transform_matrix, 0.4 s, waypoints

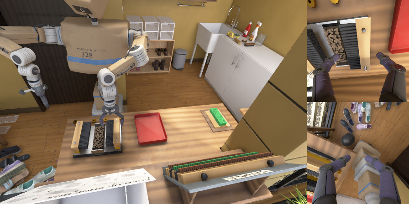R 334 -297 979, 0 1 -100, -87 -50 -1, 36, tips 0 -27 146, 0 26 147. L 475 100 938, 13 0 -99, 1 100 0, 95, tips 0 56 146, 0 -55 146. Base. Camera 1091 217 1689, -72 13 -68, 11 99 8
right matrix: 0.500 -0.866 0.002 0.334 -0.866 -0.500 0.007 -0.297 -0.005 -0.005 -1.000 0.979; gripper: 0.036; thumb: 0.000 -0.027 0.146; index: 0.000 0.026 0.147
left matrix: -0.992 0.008 0.128 0.475 0.009 1.000 0.002 0.100 -0.128 0.003 -0.992 0.938; gripper: 0.095; thumb: 0.000 0.056 0.146; index: 0.000 -0.055 0.146
base: 0.000 0.000 0.000

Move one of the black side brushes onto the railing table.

right matrix: 0.493 -0.870 -0.003 0.334 -0.870 -0.493 0.003 -0.301 -0.004 0.001 -1.000 0.985
left matrix: -0.987 -0.061 0.146 0.489 -0.060 0.998 0.010 0.099 -0.146 0.001 -0.989 0.938
